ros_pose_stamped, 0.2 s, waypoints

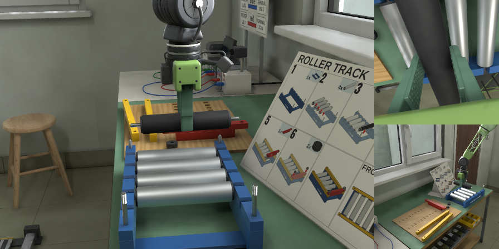R 824 -39 148, 0 0 -100, -46 -89 0, 37. Base. Camera 354 -713 434, 54 77 -32, 81 -58 -2
pose: {position: {x: 0.8239, y: -0.0392, z: 0.1479}, orientation: {x: 0.971, y: -0.237, z: -0.001, w: 0.001}}
gripper: {position: 0.0368}
base: {forward: 0.0000, left: 0.0000, turn_left: 0.000}

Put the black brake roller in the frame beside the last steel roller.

pose: {position: {x: 0.7980, y: -0.0761, z: 0.1476}, orientation: {x: 0.970, y: -0.244, z: -0.001, w: 0.001}}
gripper: {position: 0.0004}
base: {forward: -0.0001, left: -0.0002, turn_left: 0.000}
